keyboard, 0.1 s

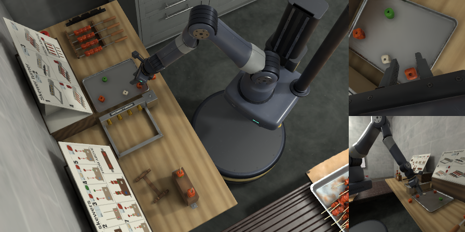R -163 1562 852, -53 84 9, 29 8 95, 37. Base. Camera 1621, 1 92 39, 100 -2 0

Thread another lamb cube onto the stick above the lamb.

> d14 r1 w4 q3 j1
